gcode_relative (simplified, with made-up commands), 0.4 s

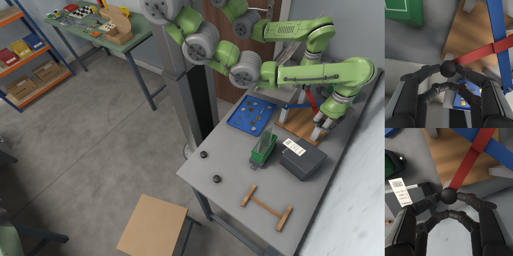R 581 19 130, 0 0 -100, 38 92 0, 24, tips 18 -19 145, 18 21 145, -18 4 140, -18 -5 140. L 417 188 130, 0 0 -100, 21 -98 -1, 23, tips 19 18 145, 18 -21 145, -18 -4 140, -18 5 140. Base. Camera 601 -597 817, -51 36 -78, 74 65 -18

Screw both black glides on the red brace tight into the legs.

T1 G91 G1 X-1.0 Y-2.7 Z-0.2 A0.2 B0.0 C-9.5 S8.9
T2 G91 G1 X0.0 Y4.6 Z-0.4 A-0.3 B0.2 C-16.1 S8.5
